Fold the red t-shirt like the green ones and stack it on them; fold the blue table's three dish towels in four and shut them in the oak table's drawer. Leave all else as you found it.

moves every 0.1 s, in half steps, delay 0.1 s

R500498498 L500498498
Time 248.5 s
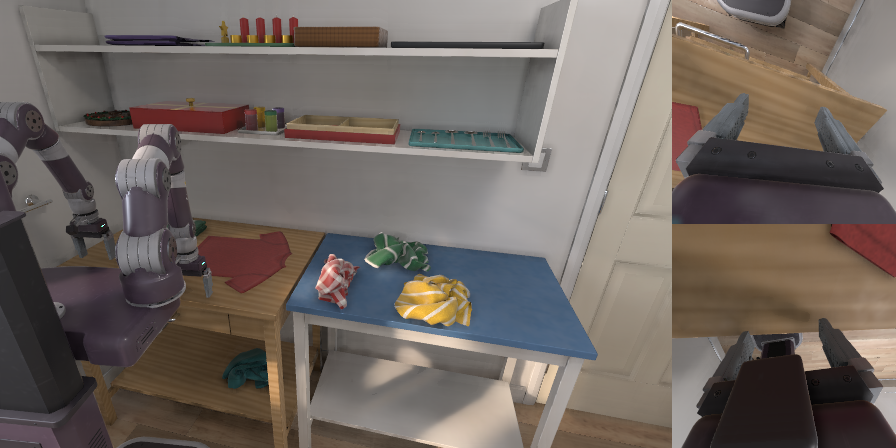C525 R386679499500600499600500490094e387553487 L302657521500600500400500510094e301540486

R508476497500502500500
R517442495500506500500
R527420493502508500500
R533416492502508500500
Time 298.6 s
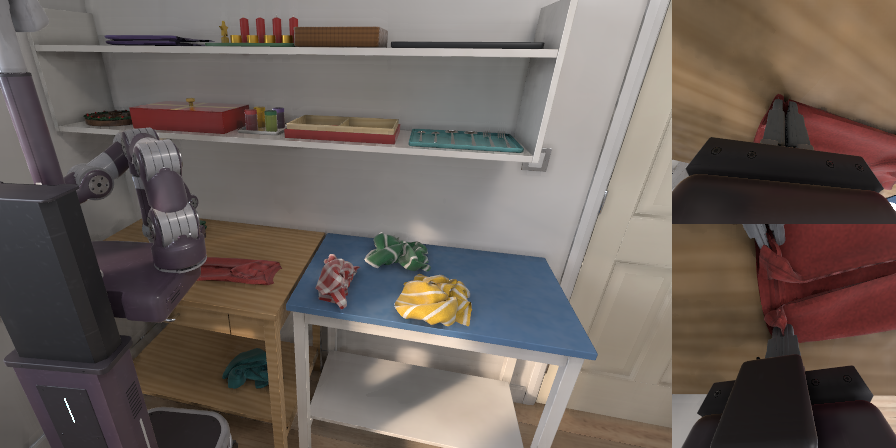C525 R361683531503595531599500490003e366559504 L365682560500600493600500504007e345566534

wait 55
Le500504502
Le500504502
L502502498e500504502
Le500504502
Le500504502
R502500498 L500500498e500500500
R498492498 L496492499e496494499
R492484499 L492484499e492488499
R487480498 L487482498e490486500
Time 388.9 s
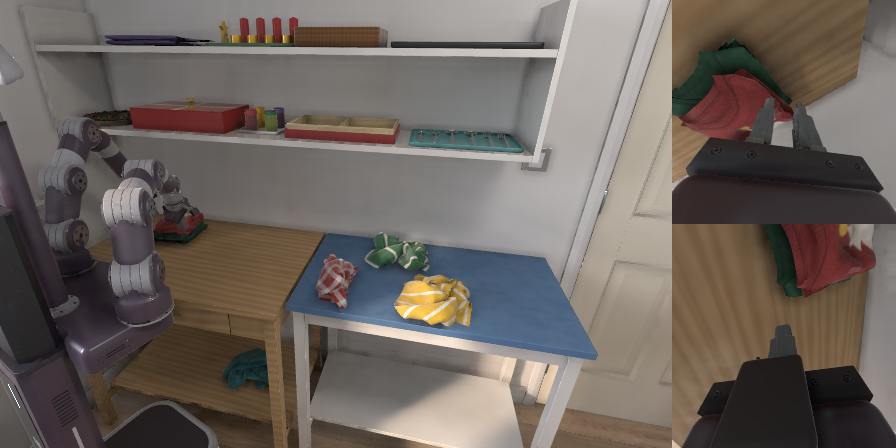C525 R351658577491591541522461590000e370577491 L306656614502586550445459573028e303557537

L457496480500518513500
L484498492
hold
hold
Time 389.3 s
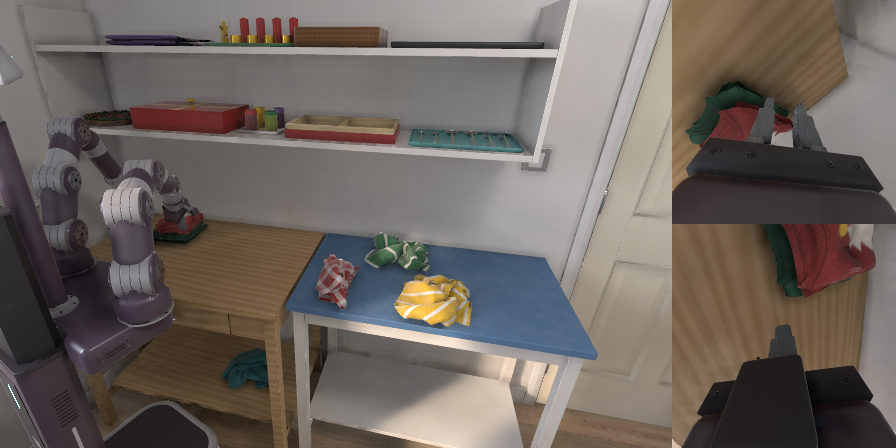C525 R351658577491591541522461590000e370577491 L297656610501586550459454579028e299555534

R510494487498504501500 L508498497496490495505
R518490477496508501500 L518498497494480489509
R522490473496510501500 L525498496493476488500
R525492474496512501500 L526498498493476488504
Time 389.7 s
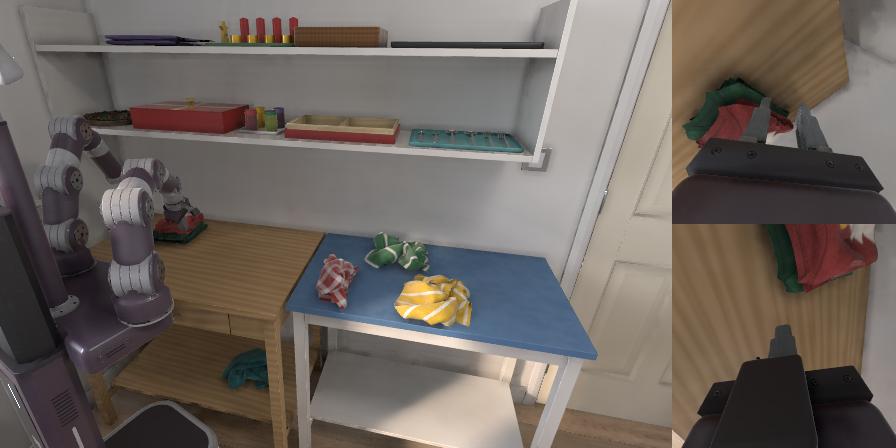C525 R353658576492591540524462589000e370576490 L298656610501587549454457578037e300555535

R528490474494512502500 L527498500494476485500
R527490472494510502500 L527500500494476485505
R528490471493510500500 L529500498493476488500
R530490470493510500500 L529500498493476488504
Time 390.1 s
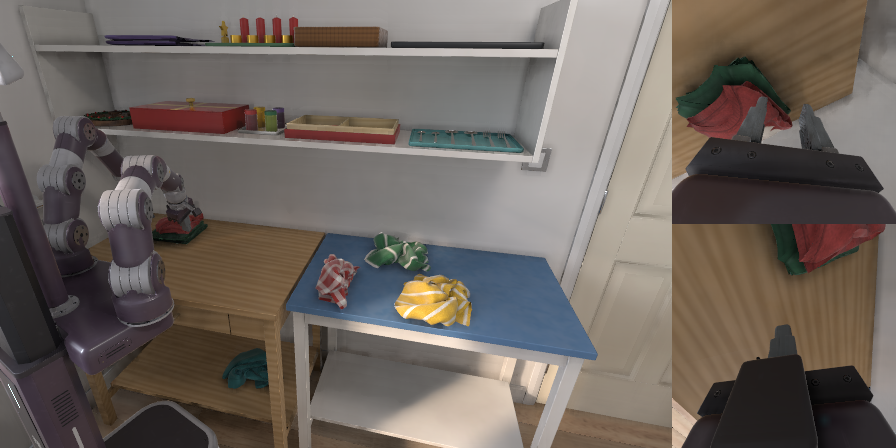C525 R359656570494593537533467588000e373572486 L304656610502590544434468568046e302556536

R532492469494510502500 L530500500494476485500
R532492469496510501500 L532500499494476485505
R533492470494510499500 L530500497495478486500
R534492469493510500500 L530502497493478488500
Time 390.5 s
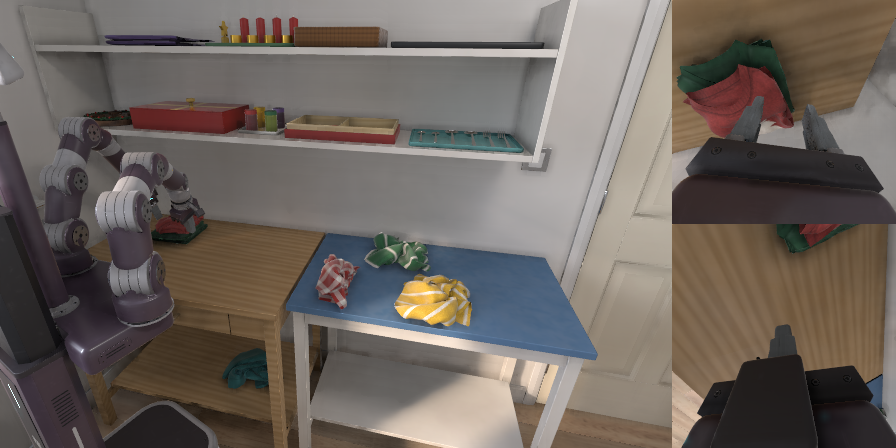C525 R365654564496594534540470587000e375569482 L311657611504592539420479556055e304557538

R539492465491512502500 L534504499492478489500
R545492461490512500500 L538504501493478490500
R550492457490512500500 L543508500494480492500
R555490453490512500500e517478482 L546510501492480493500e512508509
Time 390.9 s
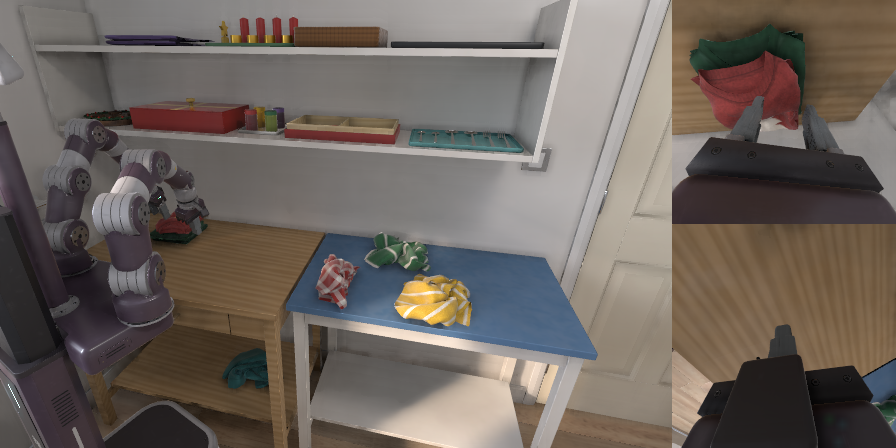C525 R374653557498596528547476585000e378566478 L318658611505594535410489543055e308559540

R555492456490512500500e516474488 L543512500492480493500e522516516
R548494461490510497500e514478492 L540516500492480493500e520518517
R537494469490510497500e510486497 L530518500492480493500e515516516
R524496479490512500500e507492502 L519516498492482493500e509514516
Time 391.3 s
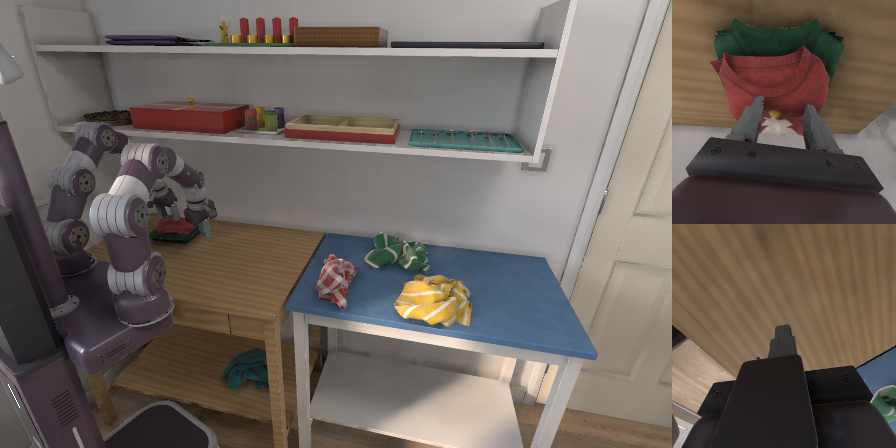C525 R385651548500598522554481582000e382562474 L327661612505595530404496529055e312562543

R513498488 L508516497496488495500e504512512
L503516498e502510509
L500518497e502510509
L499520496e503510510
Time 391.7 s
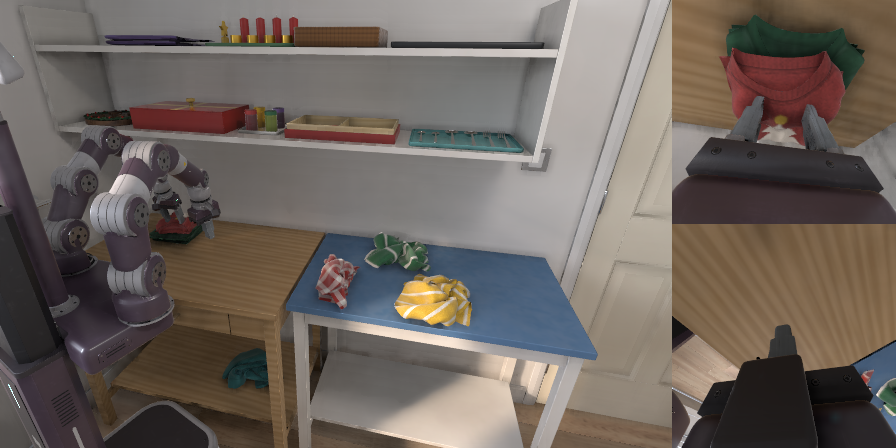C525 R388651546501598518558485580000e383561474 L330665612505596527402500520055e314565546

L499522496e503510510
L501520494e502510509
L501512494e502508506
Le501504504
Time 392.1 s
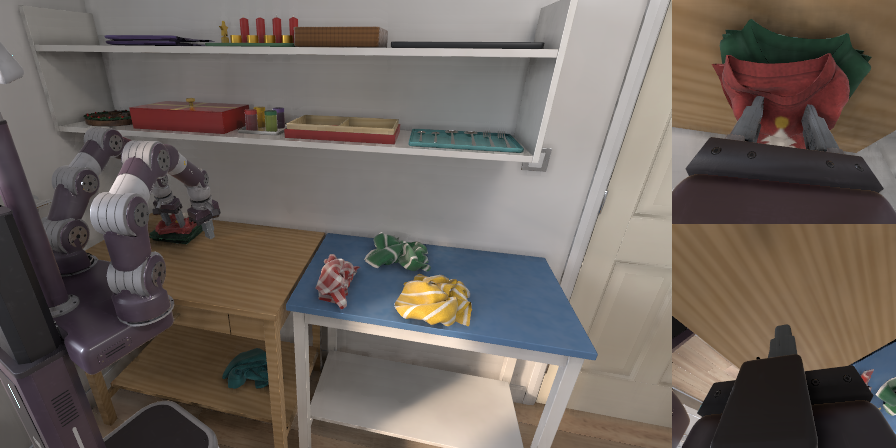C525 R388651545501598518558485580000e383561474 L330669612505596528402500520055e314566548

hold
hold
hold
hold
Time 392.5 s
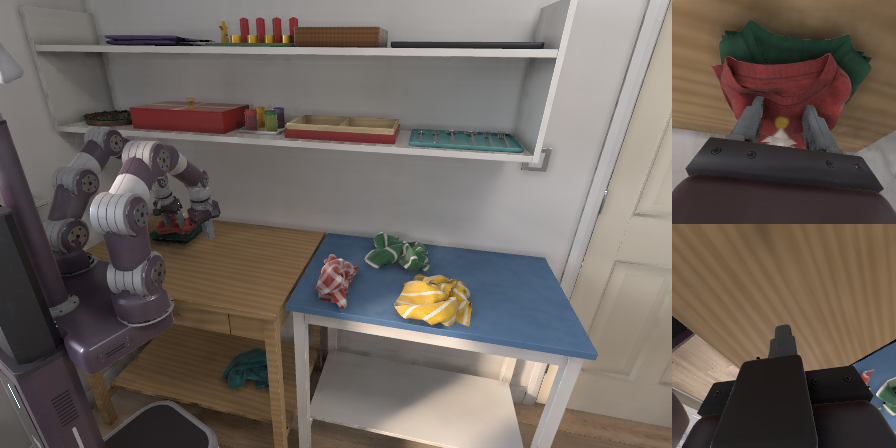C525 R388651545501598518558485580000e383561475 L330670611505596528402499520055e315566548

L499506488
L498506481
L498506477
L498504477
L496502478
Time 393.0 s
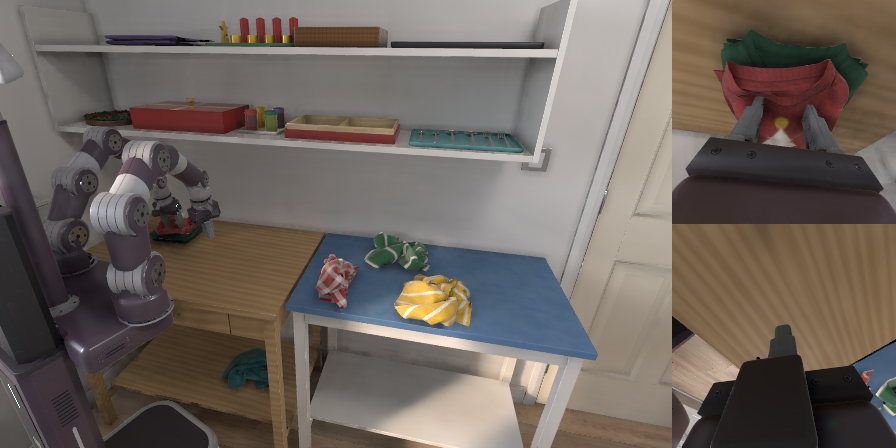C525 R388651546501598518558485580000e383561474 L329670609505596528402499520055e314565546

L496502481
L497500482
L498498484
L498498487
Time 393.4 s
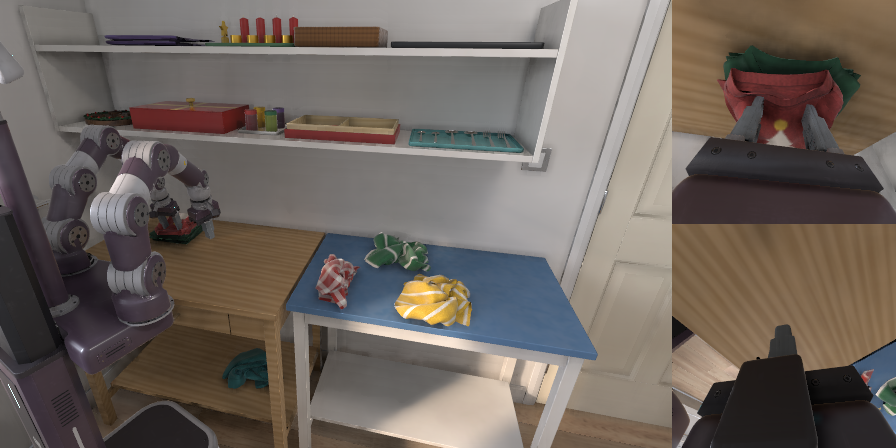C525 R388651546501598518558485580000e383561474 L329670606505596528402499520055e314564545

L499496488
L497492490
L498488491
L498480494
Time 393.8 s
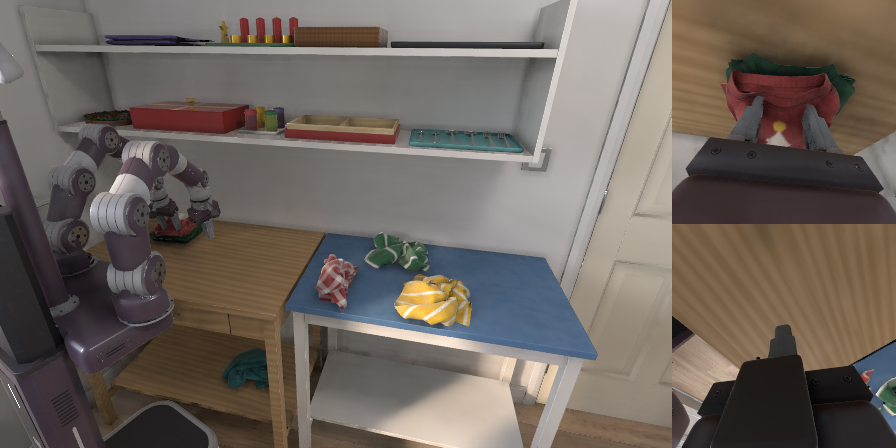C525 R388651546501598518558485580000e383561474 L328669604505596527402500520055e314563543

L499474496
L498470497
L498470497
L500480497
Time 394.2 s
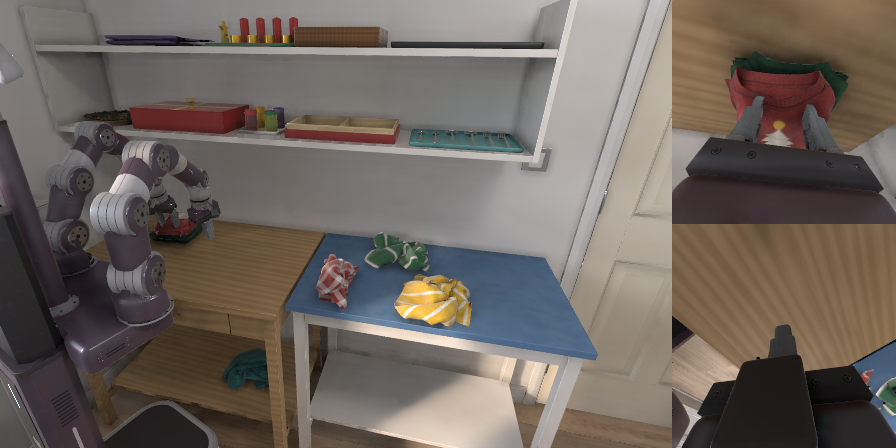C525 R388651546501598518558485580000e383561474 L328665603505596527402500520055e313560541

L500492497
hold
hold
L484496499502512506495
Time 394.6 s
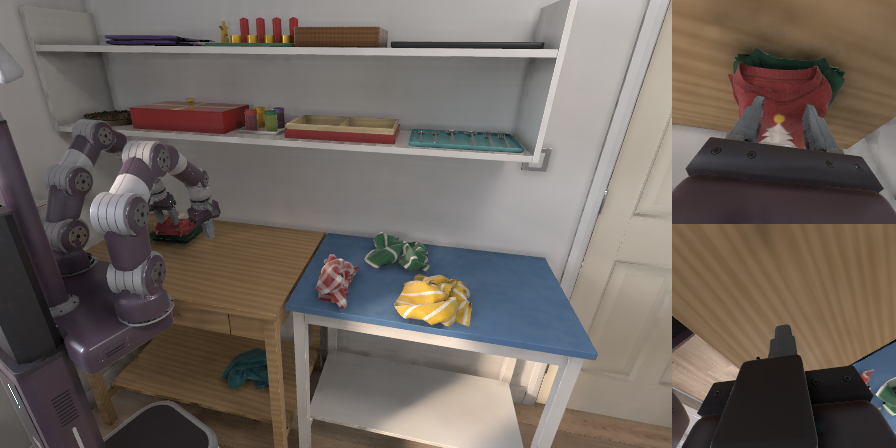C525 R388651546501598518558485580000e383561474 L328662603505596527402500520055e312559539

L467492500506524511490
L460490500507530512500
L461490502508530514495
L461490502508530514500
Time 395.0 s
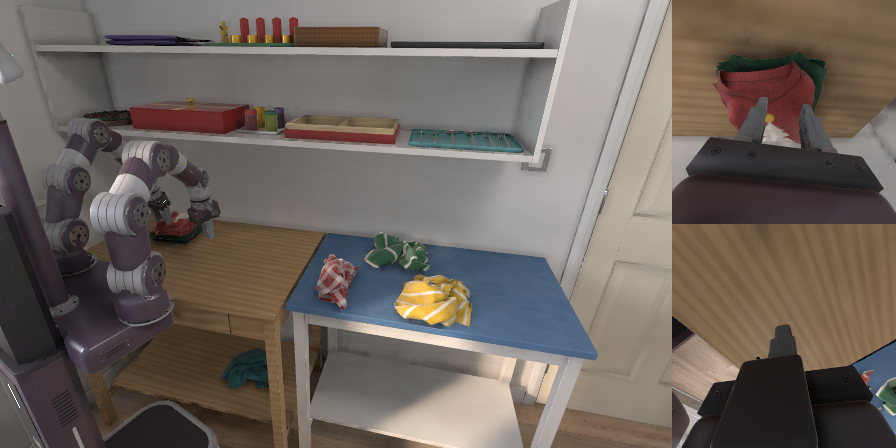C525 R388651546501598518558485580000e383561474 L321661604503595530408491537040e310558538

L463490501508530514494
L460490500508528514500
L460490500508528514495
L461490502508530514500
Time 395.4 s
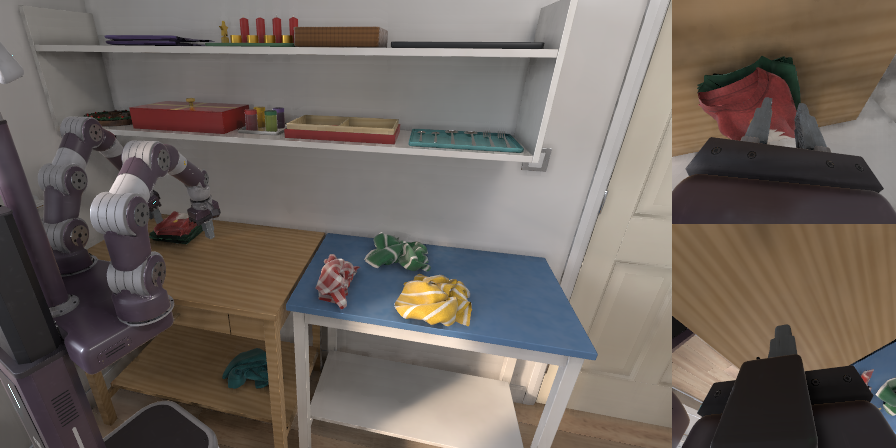C525 R388651546501598518558485580000e383561474 L312659604501593535419480556029e307556536

L463490501508530514495
L462490499508530514500
L460490500508528514495
L460490500508528514500
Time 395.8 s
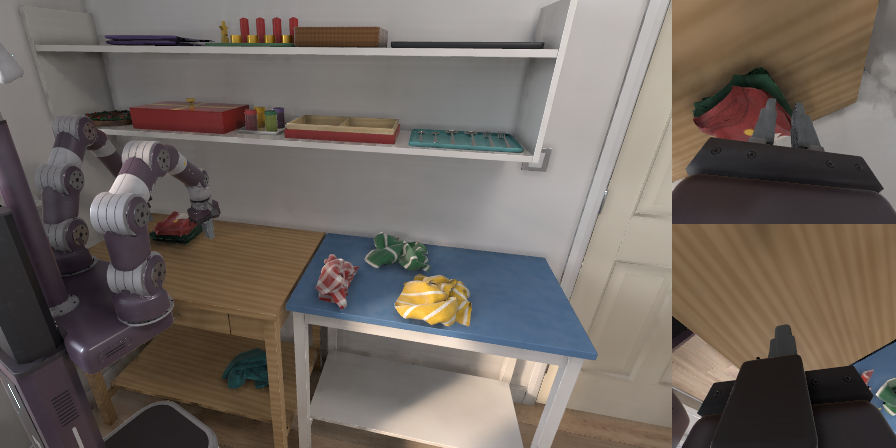C525 R388651546501598518558485580000e383561474 L304658605500591541437468571019e303555534

L461490502508530514495
L463490501508530514500
L463490501507528512500
L476494498504516509500
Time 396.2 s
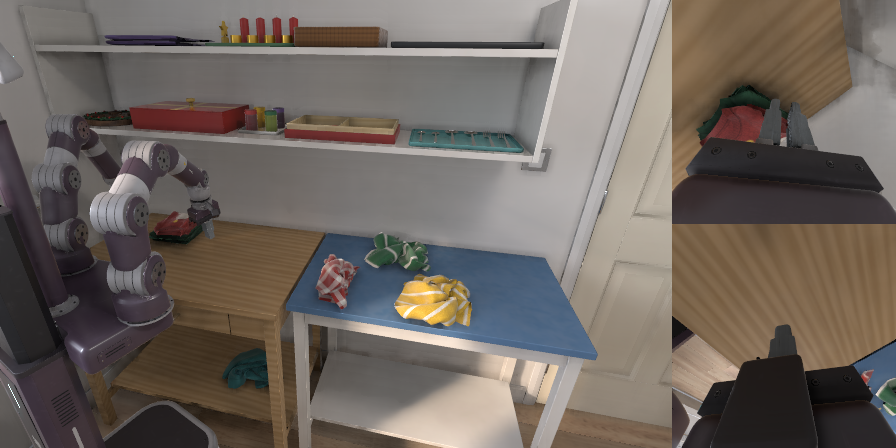C525 R388651546501598518558485580000e383561474 L296656605500589546457458580014e299554533

hold
hold
L500498497500502500500
hold
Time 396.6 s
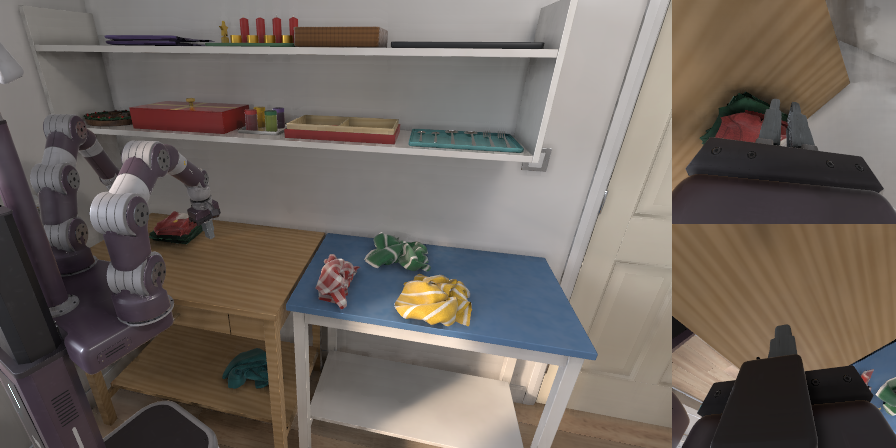C525 R388651546501598518558485580000e383561475 L294656605500588547462456581014e298554532

hold
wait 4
L502496496
hold
hold
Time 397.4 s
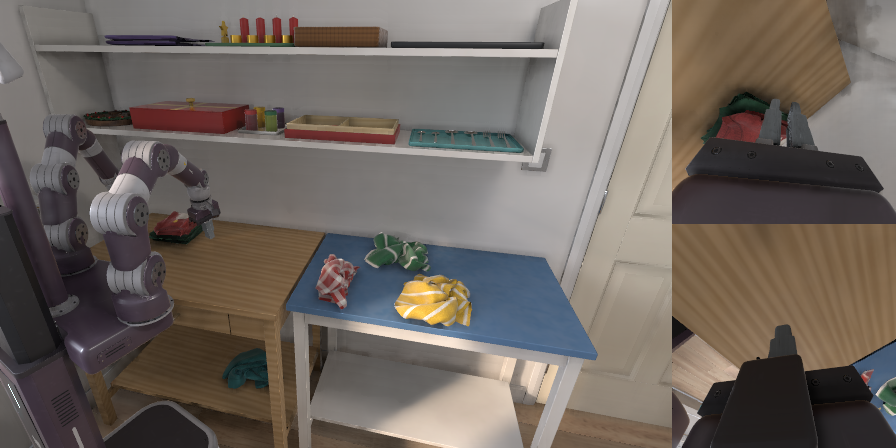C525 R388651546501598518558485580000e383561474 L294656605500588547462456582014e297554532

L500498497
hold
R516496485500506500514 L504494492497500500503
R541494461500514500507e512478479 L511490482494502499500e500498497
R561492444499520498510e516468471 L518486474493502500503e502496493
R569490438499522498500 L520482470491502502500
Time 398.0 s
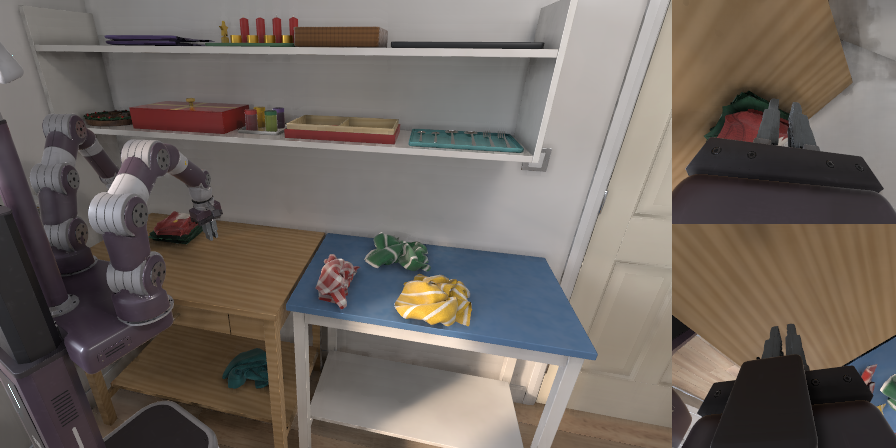C525 R391651544502598517561485578010e384559472 L295655604501589546462458583017e298553531

R567492439499522498504 L518484471491502502503
R565492441499522498500 L518486474490502500500
R565490441499522498505 L519486476490502500503
R567490439499522498500 L521484474490504500500
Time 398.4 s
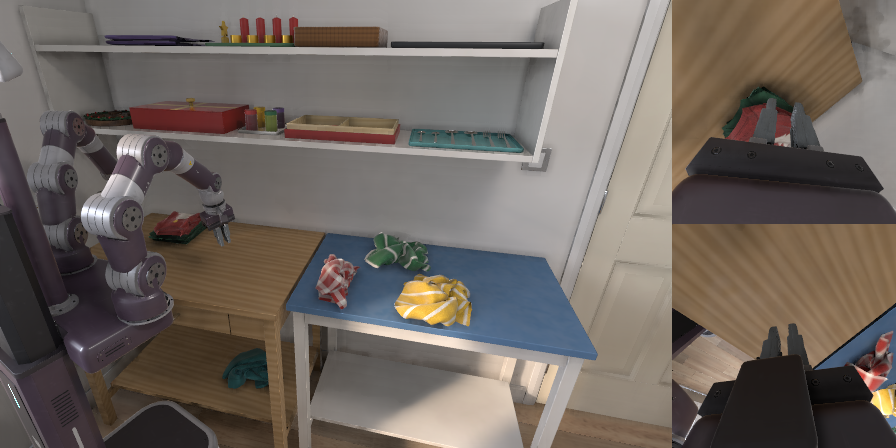C525 R407649530505598517574485566014e387554464 L299652598501592539464464586023e300550527

R567492439499522498504 L520484473490504500504
R567492439498522497500 L520486473490502500500
R567490439498522497505 L518486474491502502503
R567490439498522497500 L518486474491502502500
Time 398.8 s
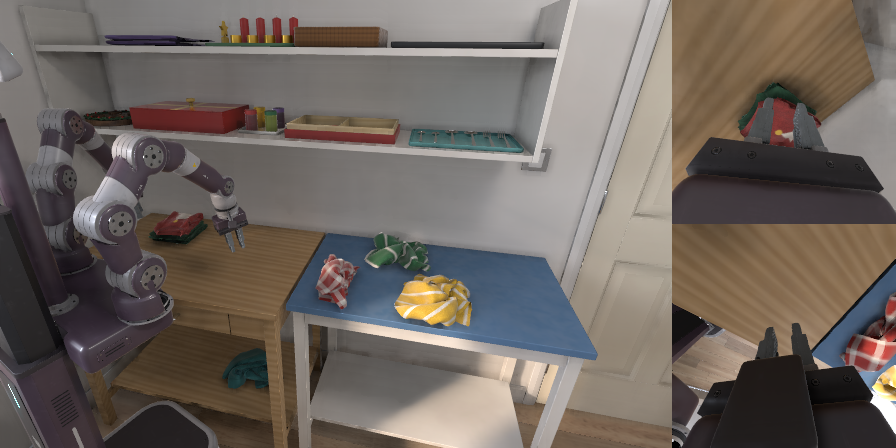C525 R421647517508599515583485553023e388553457 L304649593502595532466470589030e301549523

R567492439499522498505 L518486474490504500503
R567492439499522498500 L518486474490504500500
R567490439498522497504 L519486476490502500503
R567490439498522497500 L519486476490502500500
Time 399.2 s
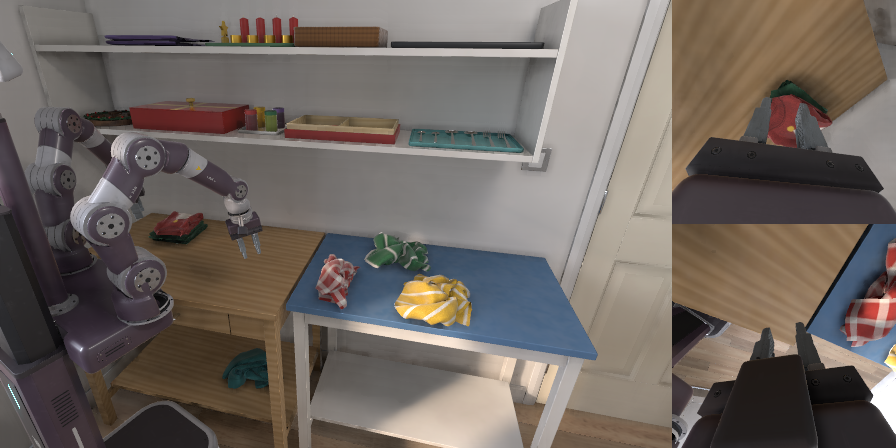C525 R435646505510599514591485539033e390552453 L307647587502597526469476592036e303547520

R567492439498524497505 L518486474490502500503
R567492439498524497500 L520486473490502500500
R552492453499518498500 L514488479493502500500
R525494476499508498500
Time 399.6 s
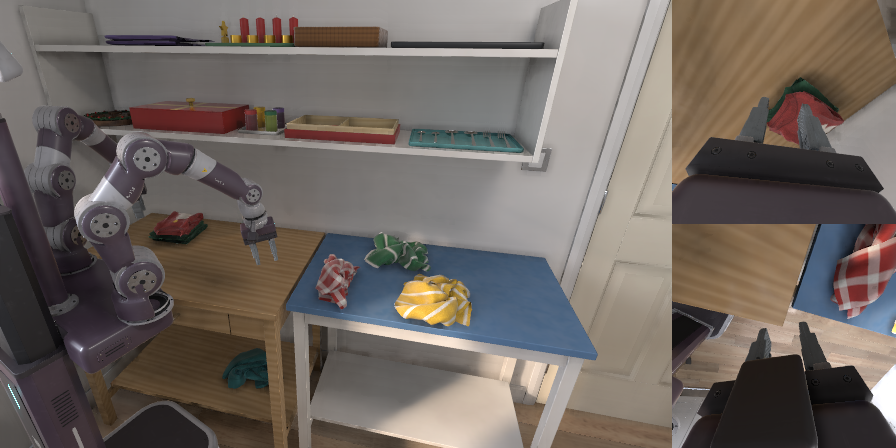C525 R450644493513598511596484523042e393552451 L312644582502598519470482594042e304546517

R505498494 L500498497
hold
hold
hold
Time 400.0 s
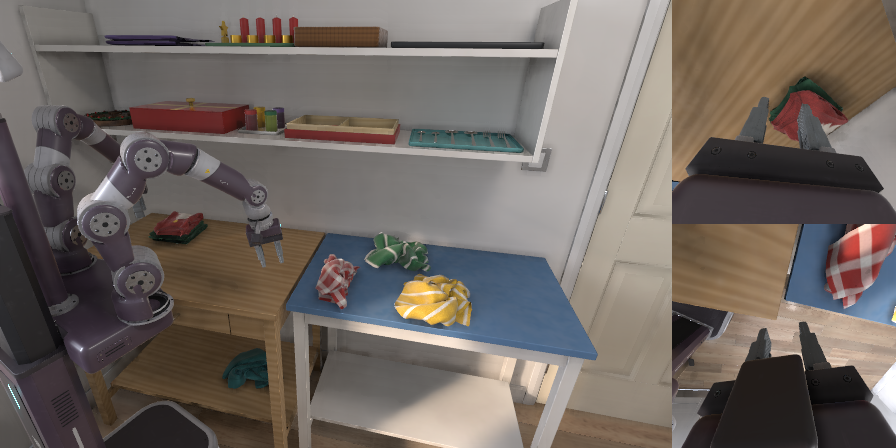C525 R453644490514598510597484520042e394552451 L313643581502598518471484594042e304546516

hold
R500500500 L497500500
hold
hold
hold
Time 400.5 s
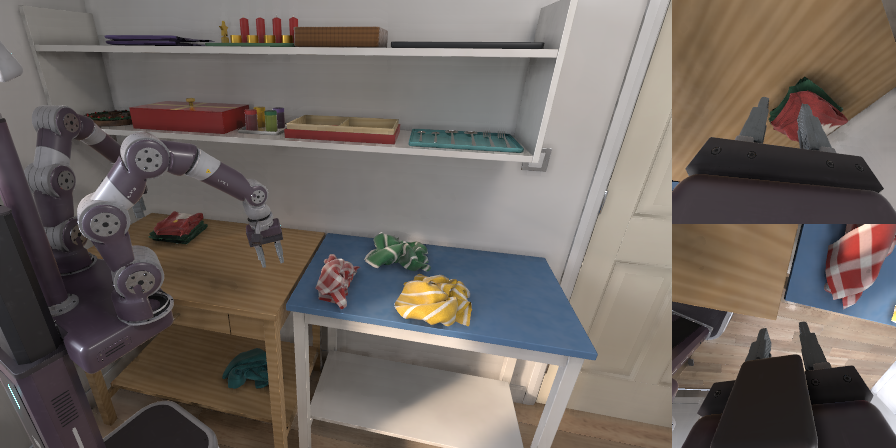C525 R453644490514598510597484520042e395552451 L312643581502598517470484594042e304546517

R499494498 L499494498
R499482498e500484500 L499482498e498484501
R499468498e501466502 L499468498e500466503
R499454498e500456500 L499454498e498456501
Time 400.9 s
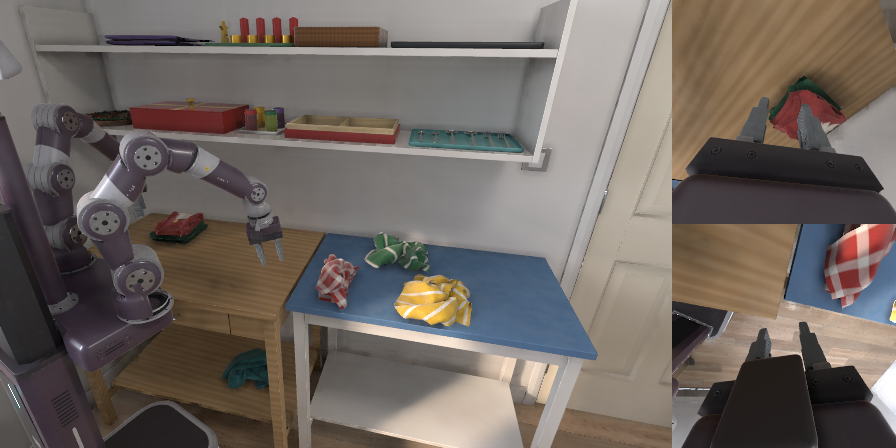C525 R453641490515598510597484520042e394551451 L312641581502598518470484594042e304545516

R499446498e496454498 L499446498e499456496
R499448498e496456498 L499448498e499458496
R499456498e500458500 L500454500e499458498
R500458500e501460502 L500458500e500458503
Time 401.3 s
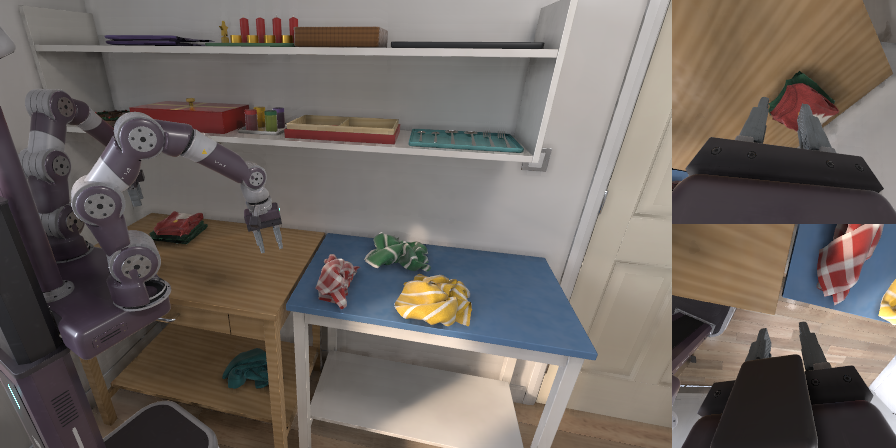C525 R453632490514598510597484520042e394541451 L312631581502598517470484594042e304535516

R500456500e500458500 L500456500e500458500
R499460498e500460500 L499460498e498460501
R498472497e505462504 L499472498e500462507
L499488498
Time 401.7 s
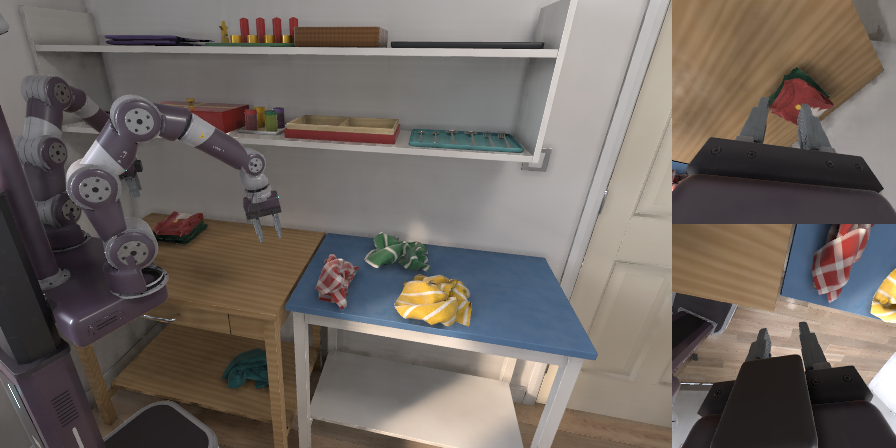C525 R453622490515598510597484520042e394532451 L312622581502598517471484594042e304526516

hold
R500498500
hold
hold
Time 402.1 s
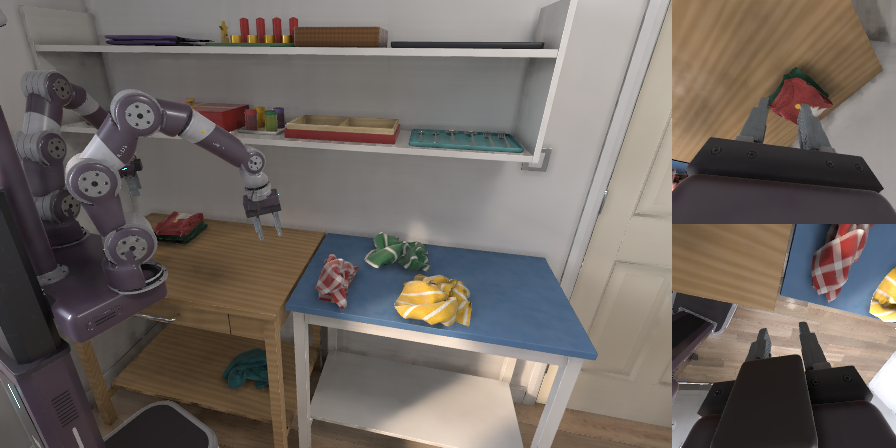C525 R453621490514598510597484520042e394529451 L312621581502598517470484594042e304523517

hold
B500496502
B501488504
R502500496 L502496496 B502480507
B503473509
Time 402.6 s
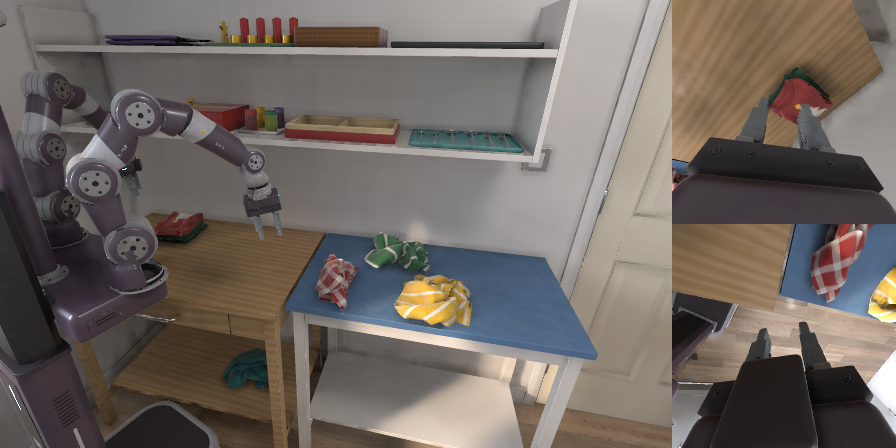C525 R454621490515598510596483520042e396529451 L313621581502598517470484594042e305523516

B503466512
B504459514
B505453516
B506447519
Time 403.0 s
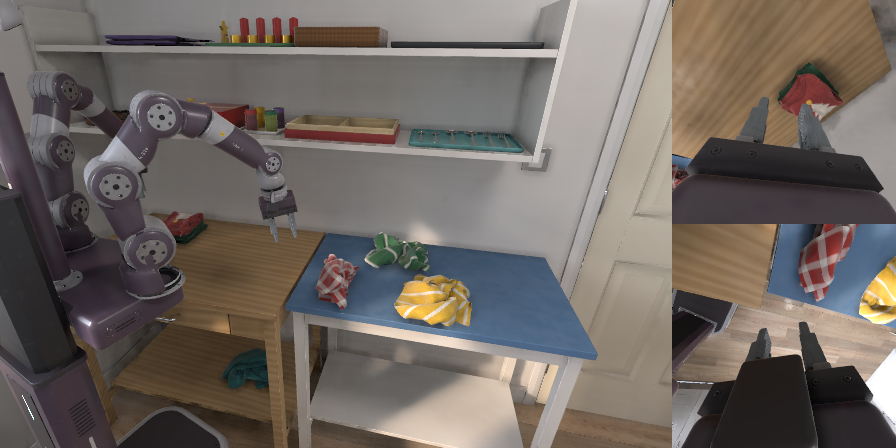C525 R466621487514598510596484524042e409529446 L322621573501598517467484593042e316523508

B506443521
B506438522
B507435523
B508432524
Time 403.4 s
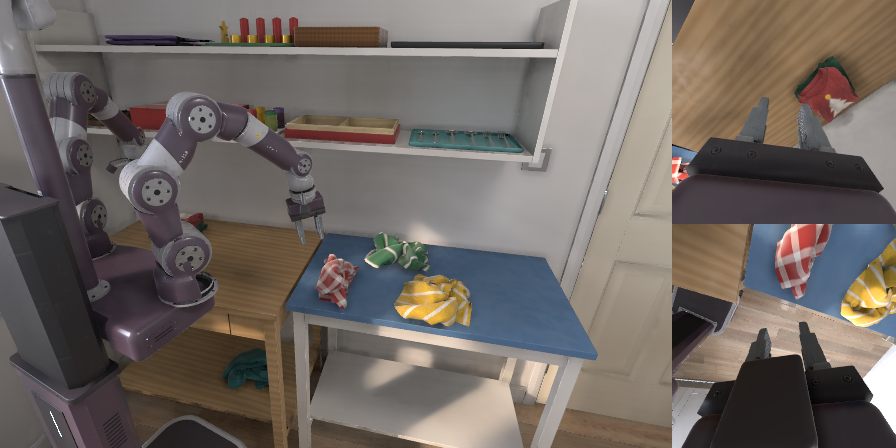C525 R486621485514598511594484530042e432529440 L337621561500598518461484591042e335523496

B508429525
B508428525
B508429525
B508429525
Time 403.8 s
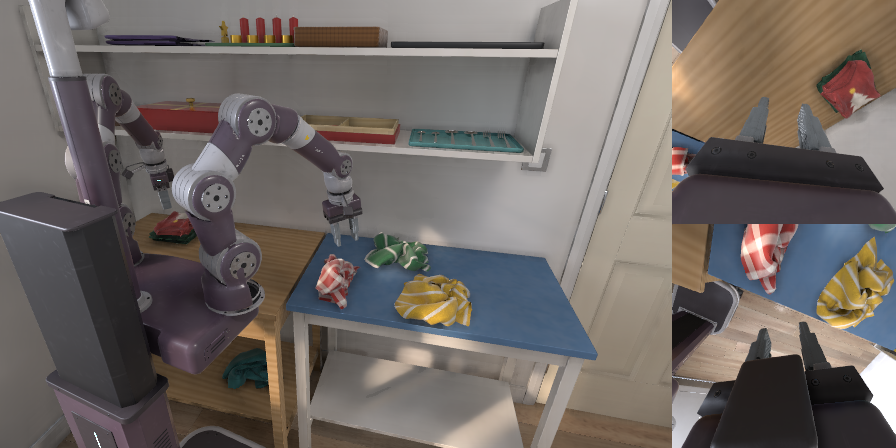C525 R511621483513598512592484536042e460529434 L356621548499598518455484588042e359523483

B507431524
B507433523
B507436522
B506440521
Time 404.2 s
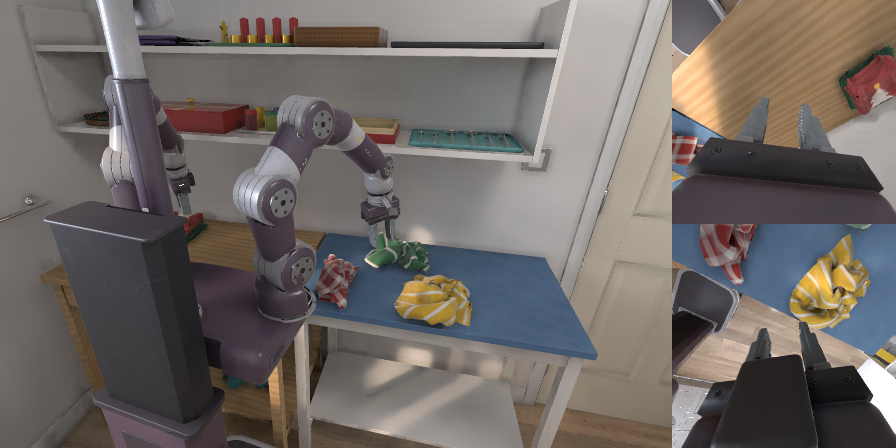C525 R535621482512598513589484543042e488529430 L377621536497598517448484584042e384523472

B505446519
B505451518
B505457515
B504463513
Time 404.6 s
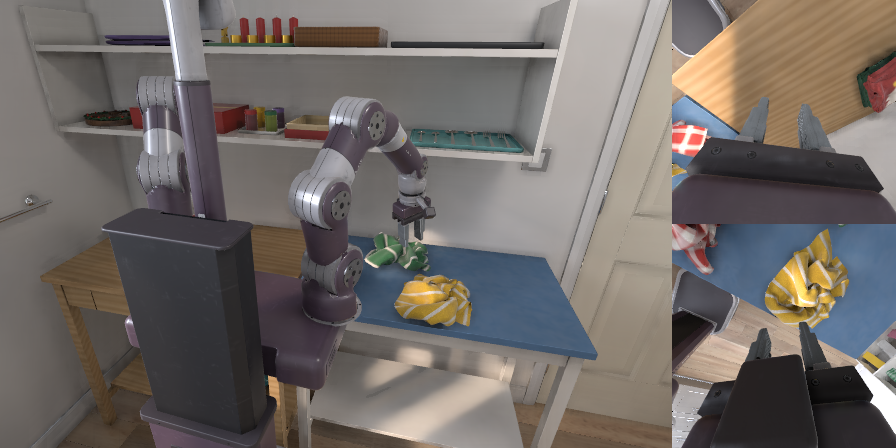C525 R553622483511598514586484548042e511529429 L392621529496598517444484581042e405523464

B503470511
B502478508
B501486505
B501494502
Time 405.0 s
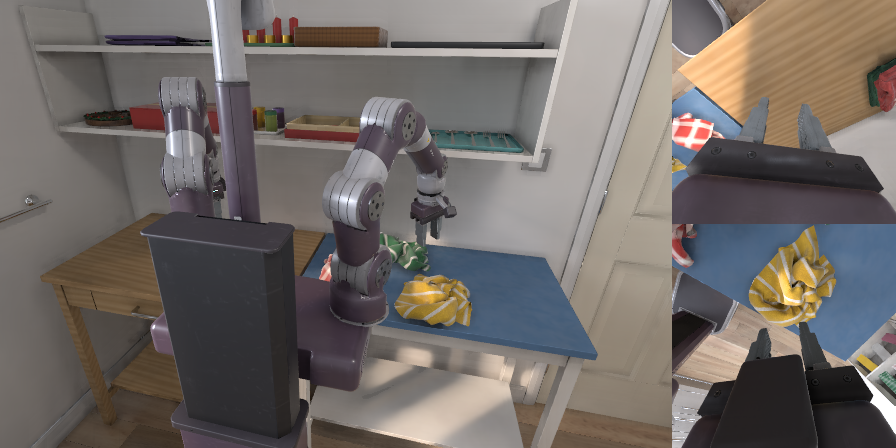C525 R566622485510598514585484551042e524529429 L403621524495598517441484579042e416523460

hold
hold
hold
hold
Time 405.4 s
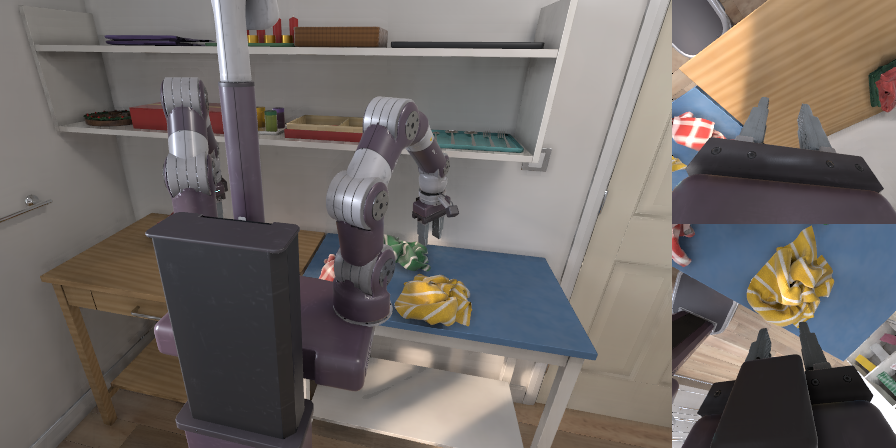C525 R567621485510598514584484551042e525529429 L404621524496598517440484579042e418523460

R465514501497504503503e496492508 Le500502500
R425528507494510506507e493486517 Le500504500
R411534509492512509500e493486523 Le499504498
R412536507492512509504e494490529 Le499504498
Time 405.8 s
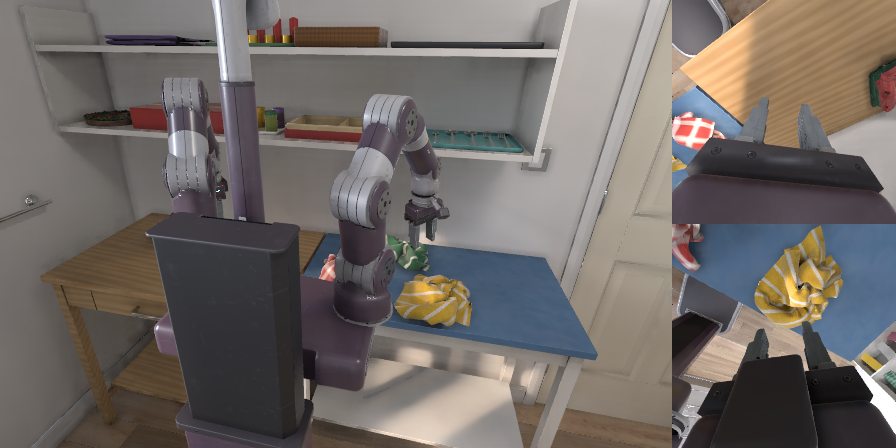C525 R559624486509599511586487549049e524528430 L404621523496598517440484579042e418524460

R416540505492512509500e492500530
R420540504493512511503e492508534
R421542504491512511500
R425544502493510511500
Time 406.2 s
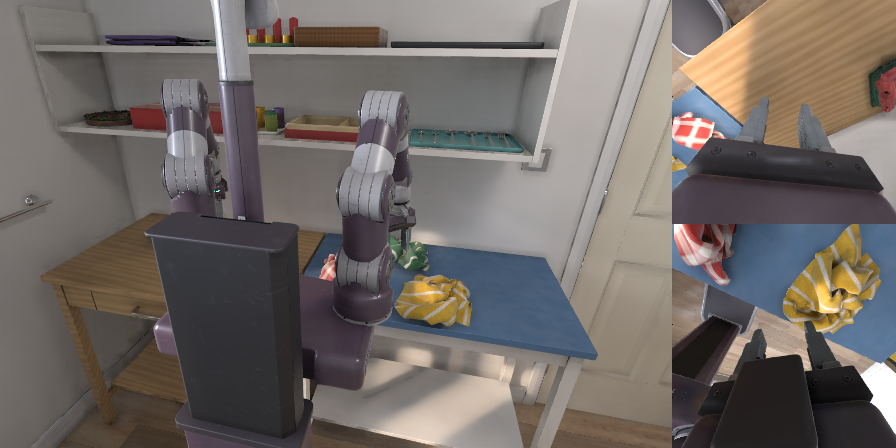C525 R541633487504600504591494541056e522527437 L404621524496598517440484579042e418524459

R429546501496510508500
R431546501499508504500
R433548500501508502500
R435550501501508502500
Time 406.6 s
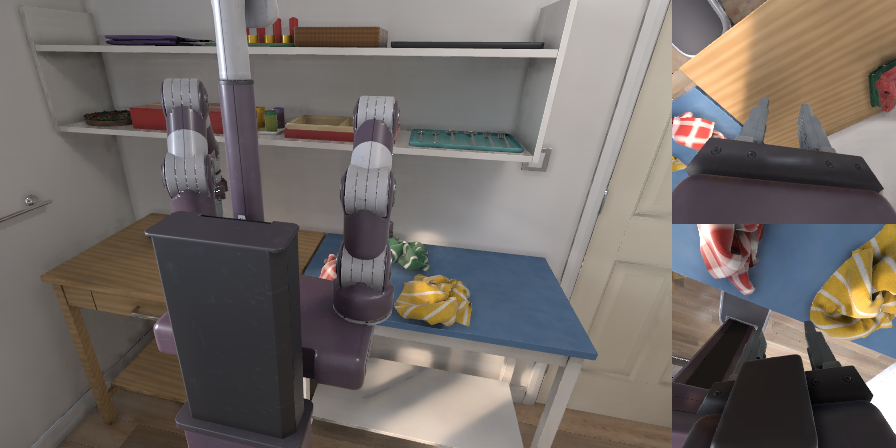C525 R528642487501600500594500535056e519531445 L404621524496598517440484579042e418524459

R437554501501508502500
R441556500503508501500
R444558496503508501500
R449554497501508504500
